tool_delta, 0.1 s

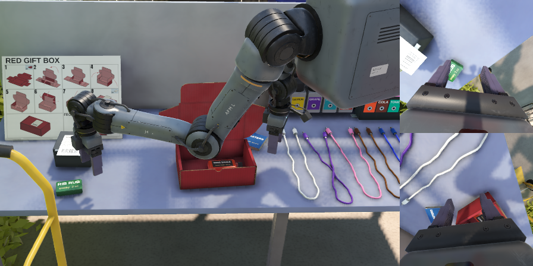R 260 874 1255, 0 100 0, -35 0 -94, 61. L -312 897 1159, 0 100 0, 61 0 -79, 70. Base. Camera 997, 1 56 83, 100 -2 0

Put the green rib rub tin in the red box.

R500500500500500500500 L473483511500499519500 B500500500
